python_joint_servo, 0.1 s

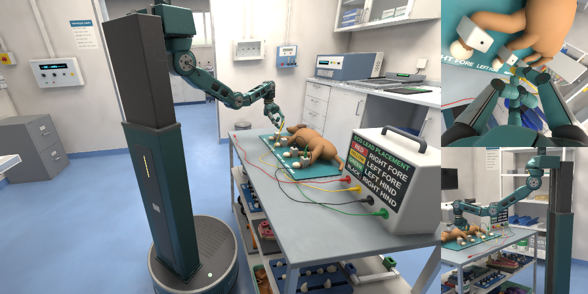R joints 18 48 57 -5 -104 100, 544 -272 119, -33 -62 -71, -38 -60 70, 17, tips 0 29 105, 9 5 154, -9 5 155. Torso joints 622. Base. Camera -553 -673 518, 72 55 -42, 59 -81 -5
arm.servo_j([0.322, 0.845, 1.001, -0.087, -1.823, 1.751])
arm.gripper.move(0.017)
arm.move_thumb(0.000, 0.029, 0.105)
arm.move_index(0.009, 0.005, 0.154)
arm.move_middle(-0.009, 0.005, 0.155)
torso.move(0.622)
base.move(0.000, 0.000, 0.000)

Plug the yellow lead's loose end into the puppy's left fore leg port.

arm.servo_j([0.313, 0.825, 0.943, -0.229, -1.781, 1.701])
arm.gripper.move(0.014)
arm.move_thumb(0.000, 0.029, 0.104)
arm.move_index(-0.008, -0.004, 0.144)
arm.move_middle(0.008, -0.004, 0.144)
